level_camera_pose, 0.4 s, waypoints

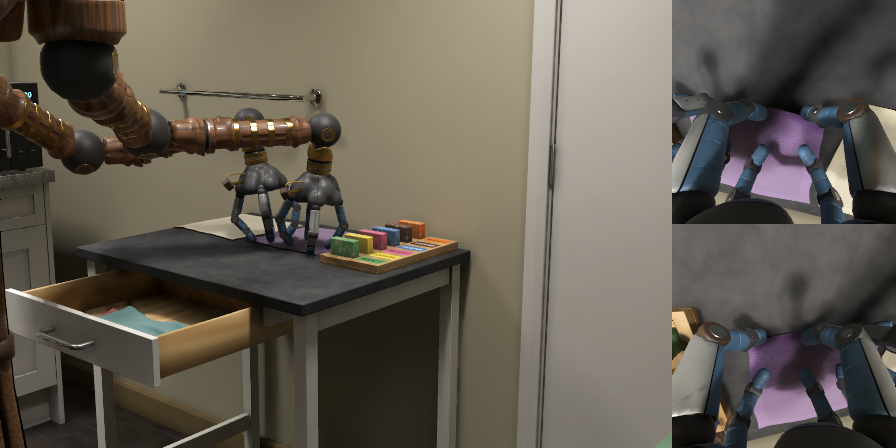R -66 480 2138, -13 98 16, -6 -17 98, 73, tips 0 -47 178, 46 0 178, 0 46 178, -45 0 178. L -169 481 2230, 18 98 -11, -98 17 -8, 73, tips 0 46 178, 46 0 178, 0 -46 178, -46 -1 178. Base. Camera 1327, 0 20 98, 100 0 0
R483620784487598516494483598073t500500500i500500500m500500500r500500500 L458620808518598489402517492073t500500500i500500500m500500500r500500500 B500500500

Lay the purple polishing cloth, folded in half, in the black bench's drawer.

R484621785486598516494483598036t500511497i486500496m500486496r513500496 L458621809518598489402517492032t500483496i479500494m500522494r521501494
